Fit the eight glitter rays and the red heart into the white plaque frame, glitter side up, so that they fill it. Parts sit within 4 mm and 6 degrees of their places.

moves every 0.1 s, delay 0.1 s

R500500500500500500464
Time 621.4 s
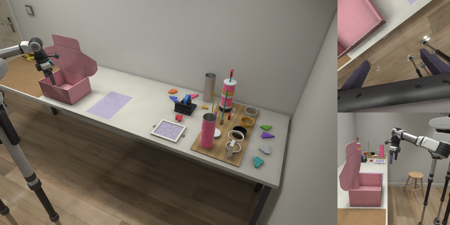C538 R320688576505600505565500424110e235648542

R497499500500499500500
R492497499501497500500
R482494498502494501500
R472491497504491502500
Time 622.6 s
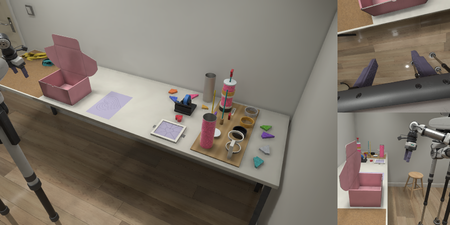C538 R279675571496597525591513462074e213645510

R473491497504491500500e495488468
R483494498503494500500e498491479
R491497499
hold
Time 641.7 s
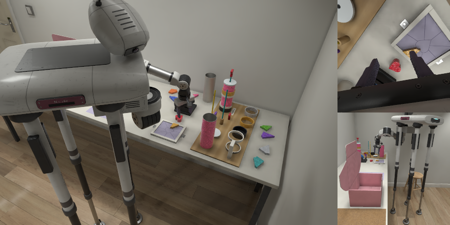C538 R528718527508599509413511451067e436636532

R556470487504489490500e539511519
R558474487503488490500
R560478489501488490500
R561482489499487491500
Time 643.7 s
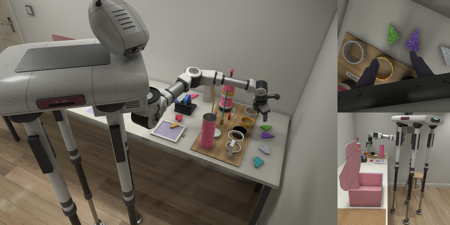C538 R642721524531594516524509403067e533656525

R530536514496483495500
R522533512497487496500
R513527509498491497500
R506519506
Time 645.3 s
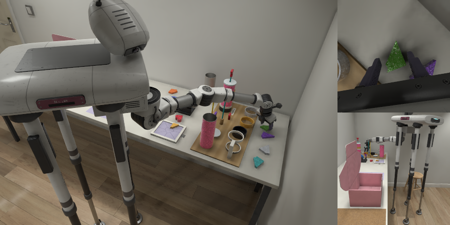C538 R655745530533593518547500412057e548674508

hold
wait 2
R500500500500500500482
hold
hold
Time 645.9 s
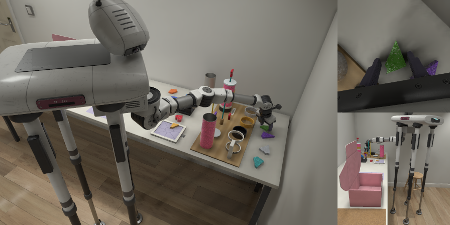C538 R655746530533593518547500412057e548675508

hold
hold
hold
R500497500500500500494
R500491500
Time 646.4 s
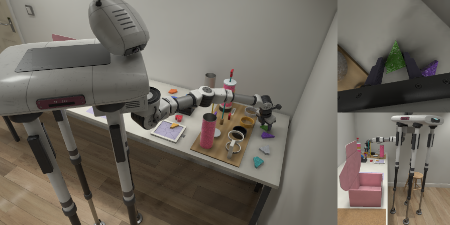C538 R655746530533593518547500412043e548675508

R496481499500498500500
R488471496499495500500
R475465493497491500500
R463462490495487501500
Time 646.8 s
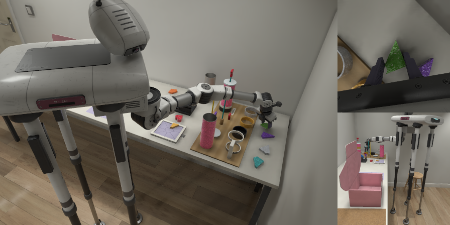C538 R653739529533593518550500413042e546670512

R453464488494485501500
R448467487494484500500
R445470488494483499500
R444473489494483498500
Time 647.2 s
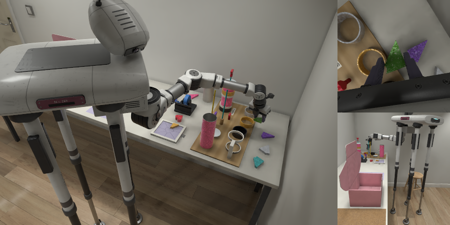C538 R636725525530594518566494425042e531658527

R443476491494483498500
R441478492494483497500e450486522
R440481494494483497500e446489520
R439484496494483497500e443489517
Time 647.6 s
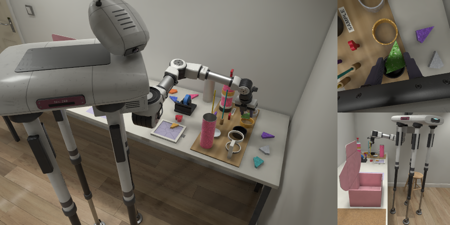C538 R613715521529594518581486443042e511650538

R439486498494483497500
R439489499494482498500
R438493500495481499500
R437496502496481501500
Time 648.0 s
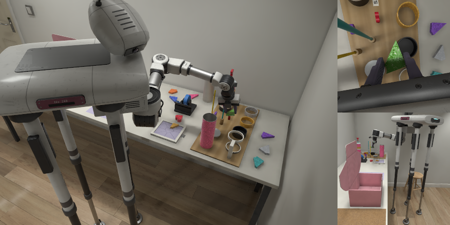C538 R588709520530594517591478465042e488645543

R438498504496481502500
R438501506496480504500
R438505508497478506500
R439508510498478508500
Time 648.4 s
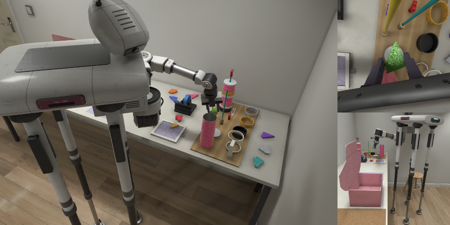C538 R562709521523595519597479492042e467642543

R440511511499477509500
R441513512500477510500
R443516512501476510500
R445519513502475510500
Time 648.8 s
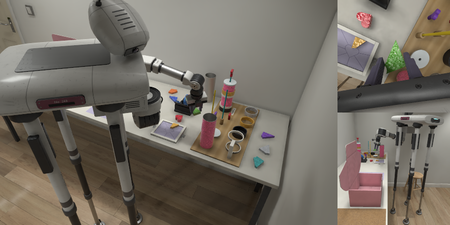C538 R538713526505597522597490523042e451639540

R447522514503475510500
R450525514503475509500
R453528514504476507500
R459531513505477505500
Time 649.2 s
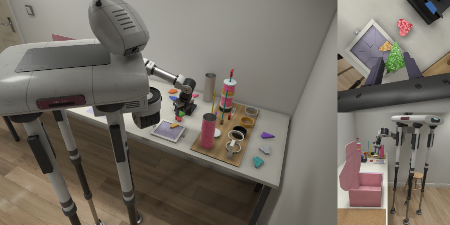C538 R516722531484596524583500555042e442638536

R467532511505481504500
R477531508504485503500
R486526506503491501500
R493518503502495500500
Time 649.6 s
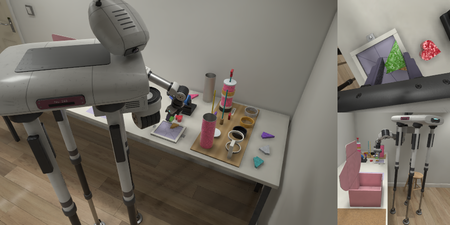C538 R502734536472593523565500576042e438643536

R497511501
hold
hold
hold
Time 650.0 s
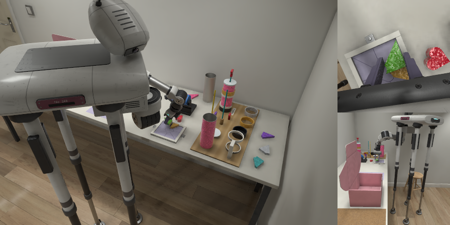C538 R500740537471593524561499579042e438646536

hold
R501501498
R502502497
R502503498
R501504499
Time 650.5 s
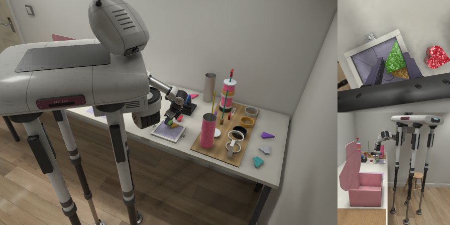C538 R501740536471593524561499579042e438647537

R500506500
R500507500
R500507500
R500506500
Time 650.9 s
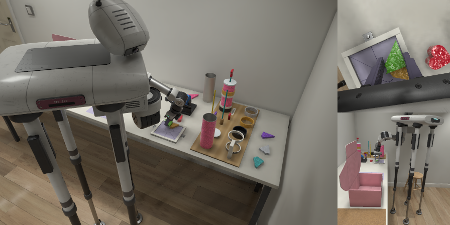C538 R501743536471593523561499579042e439648537

R501505501
hold
R501501501
R501501500
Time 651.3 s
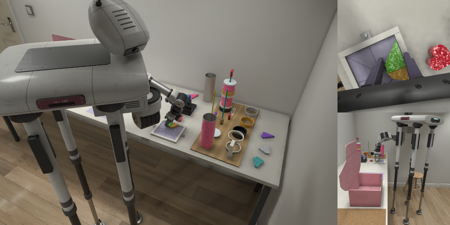C538 R501744536471593524561499579042e440650538

R501502500
R500502500
hold
hold
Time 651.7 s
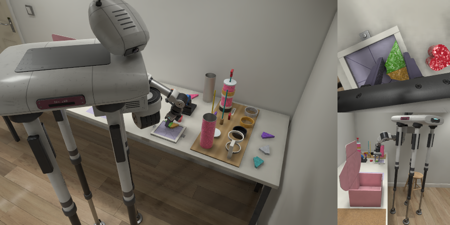C538 R501745536471593524561499579042e440650538

R500500500500500501500
R499499501
R499500501
R500501500
hold
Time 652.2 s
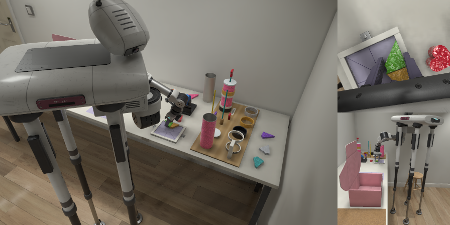C538 R501745537470593523561500579042e440650538

hold
R500501500
hold
R500501500500500500517
hold
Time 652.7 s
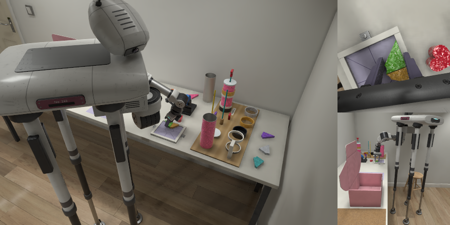C538 R501745537470593523561500579042e440650538

hold
hold
hold
hold
R500500500
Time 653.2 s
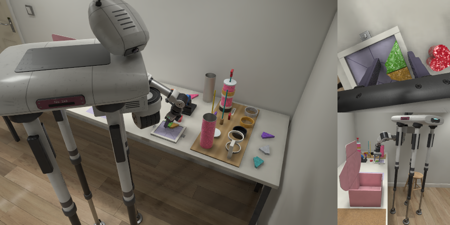C538 R501745536470593523561500579059e441650538

R500495500
R501487500500501500500
R505476499499504500500
R512467497497508499500
R523463494495515497500
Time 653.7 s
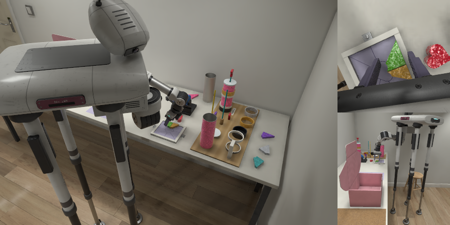C538 R502740536471593524563500577059e440647537

R534463491494521495500e504486498
R542467489494525494500
R546471488495526492500
R548474489496527491500
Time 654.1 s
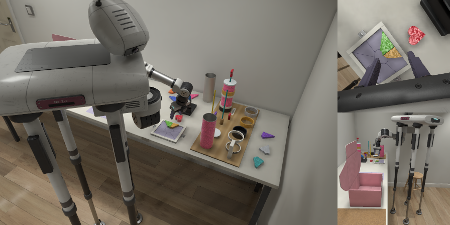C538 R514726533482596523582501558059e442640537

R549477489497527490500
R551480489498526490500
R553482488500526491500
R555484489501526492500
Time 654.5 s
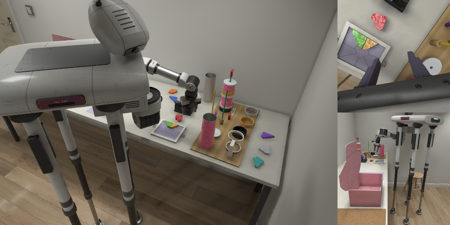C538 R534716528504598521597491524059e448640539

R556487489502526493500
R556490489503525494500
R556493490504524495500
R557496490504524497500
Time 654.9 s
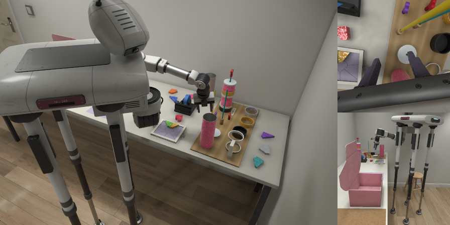C538 R557710523520596520598482487059e462642542

R557499491504523500500
R557502491505523501500
R557506491505523502500
R556509492504523503500
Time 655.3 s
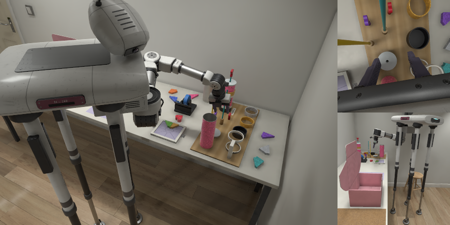C538 R580709519528595517588483455059e482643544

R556512492504522503500
R555515493504522503500
R555517493504522502500
R554520494504522501500
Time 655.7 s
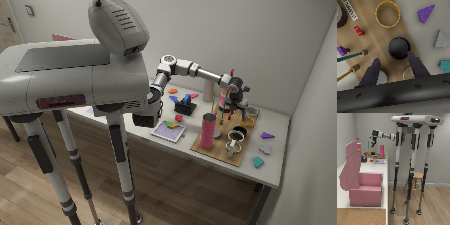C538 R604713516528595514569490429059e504647540

R553523495504522501500
R553526496503522500500
R551528496503522499500
R548530497504521497500
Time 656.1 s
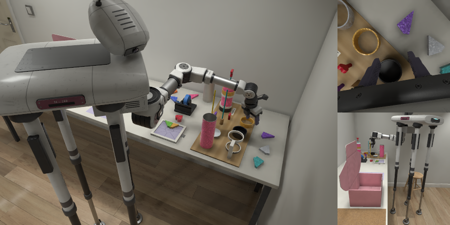C538 R623721514530595510547495412059e523655532

R544530497504519496500
R535529498503516497500
R525526499503512498500
R515520501502507498500
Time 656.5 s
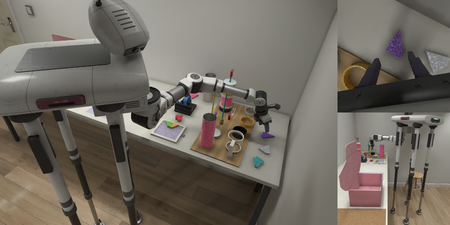C538 R644733512535593505518498402059e535666523

R507513501501503498500
R502507501501501499500
hold
R500500500500500500500
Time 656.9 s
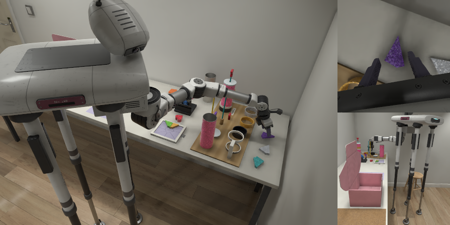C538 R648740512537593504511500401059e538670520

hold
R500501501
R501505502
R502510503
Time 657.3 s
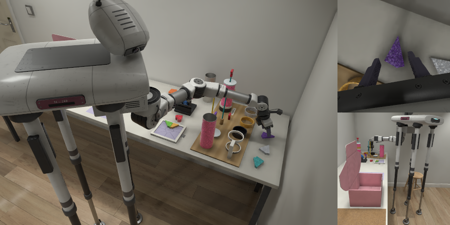C538 R648740512537593504511500401059e538670520

R502513503499500500500
R502514502
R501511501
R500507500
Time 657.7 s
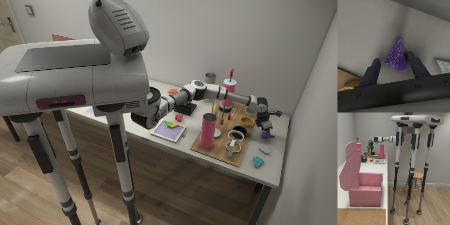C538 R649744513537593504511500401059e539673519

hold
R500501500
hold
hold
R500500500500500500482
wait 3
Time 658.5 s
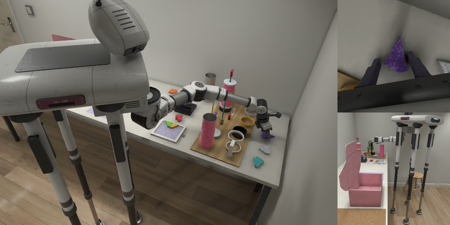C538 R649746513538593504511500401059e539674519

hold
hold
hold
hold
R500497501500500500494
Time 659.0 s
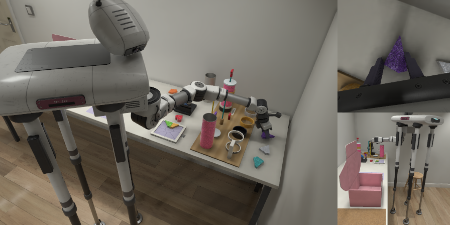C538 R649746513537593504511500401045e539674519

R500491501
R497482500501503500500
R490475500503509501500
R482469500507516501500
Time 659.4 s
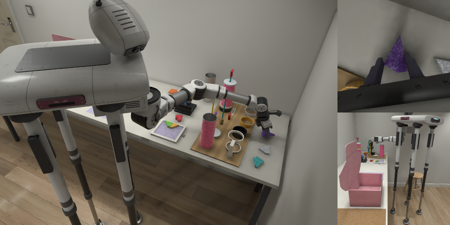C538 R648742513537593504508501400045e539672519

R475466500510522502500
R471465500511526503500
R468465500512528503500
R468466500512529503500
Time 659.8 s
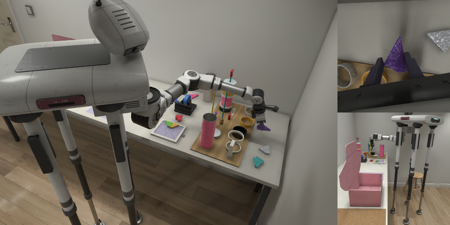C538 R638728513536593505477515404045e531662527

R467467500512529504500
R467468500512529504500
R467469500512529504500
R468469500512530504500
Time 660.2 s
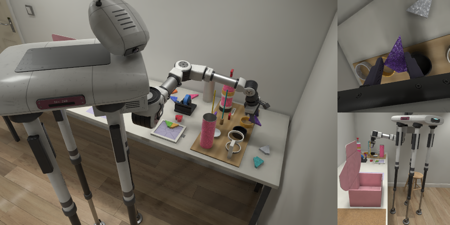C538 R624715513535593508440529425045e520651533

R467469500512530505500
R467469500512530505500
R467469500512530505500
R467469500512530505500
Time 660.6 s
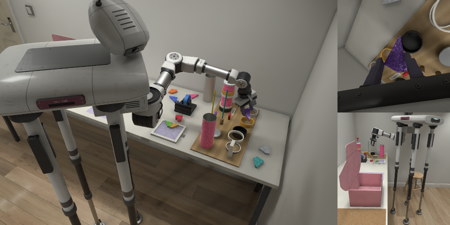C538 R610703513533594510414534462045e509641537

R467470500511530505500
R468471500511529505500e472486503
R469473499511528505500e475498505
R472475500510525505500e479504506
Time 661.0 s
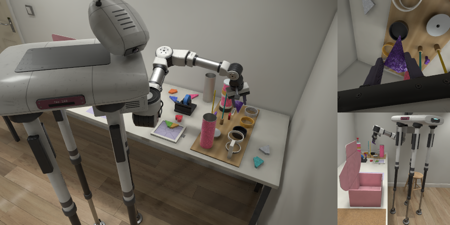C538 R599692513532594512405532500045e497633538

R477480500507520505500
R483485500505515504500
R489491500504510502500
R494495500502505501500
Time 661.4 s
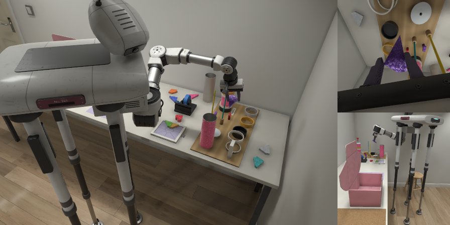C538 R588683513530594514409524533045e489633540

R498498500
hold
R501500500500500500500
R500500500
B495501502
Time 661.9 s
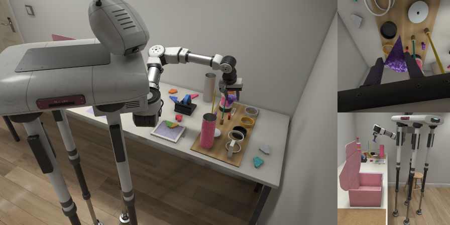C538 R587682513530594515410523536045e488633540

B483503507
B468505514
B455507520
B450507522
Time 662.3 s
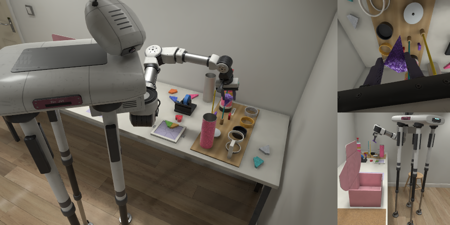C538 R581683516529595515409522535045e480633541

B455507519
B469505513
hold
hold
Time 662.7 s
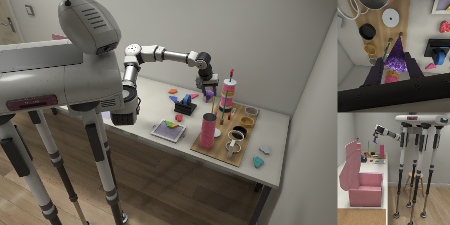C538 R557682523529594517407523530045e456633544

hold
hold
hold
hold
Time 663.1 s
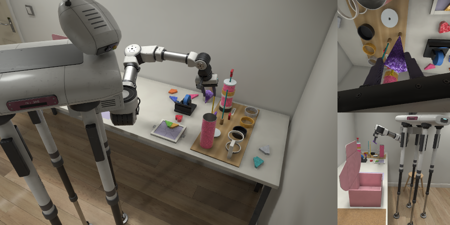C538 R558683524528594517407523529045e457633544

hold
hold
hold
R496503499500502501500
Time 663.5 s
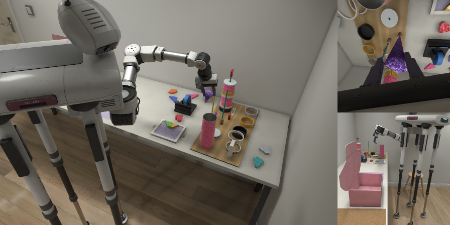C538 R558682524528594517407523529045e456633544

R491507499500504503500
R481514498500508506500
R473520497501511508500
R465528496502516508500
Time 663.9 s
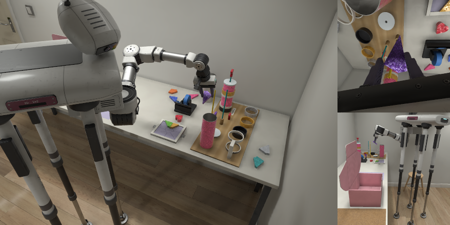C538 R554685523525595515408519535045e454634544

R459532496504519507500
R456535496505520506500
R456536496505520505500
R457536496504520506500
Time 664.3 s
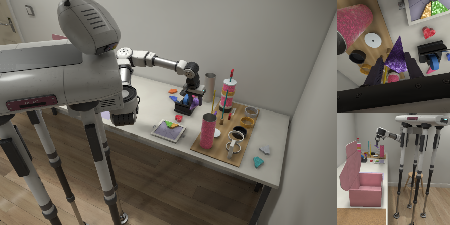C538 R540696522520597515416509554045e443639545

R456537495503520508500
R456537495500520512500
R455537495497519515500
R456536494493519520500
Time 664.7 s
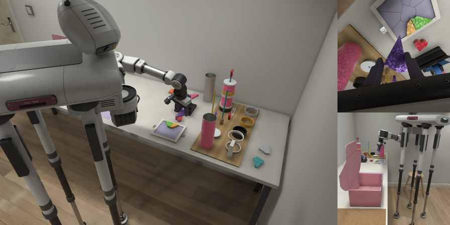C538 R520713520513598514438497578045e430644545

R457536493490518523500
R460534494487516524500
R462532494486514523500
R469528495488512519500
